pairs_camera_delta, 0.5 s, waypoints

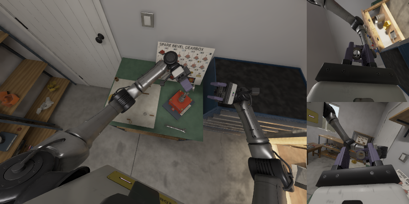R 272 -51 457, -92 -13 -36, 18 -98 -11, 50. L 175 -70 506, 48 85 -20, 42 -3 91, 24. Base. Head 22 68. Camera 1628, 0 -37 -93

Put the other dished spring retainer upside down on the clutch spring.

R: position x=+0 y=+0 z=+0 | L: position x=+26 y=+4 z=-9 rotation rx=+0.1 ry=+2.4 rz=+1.2 grip=-8 | base forward=-1 left=+0 turn_left=+0.0
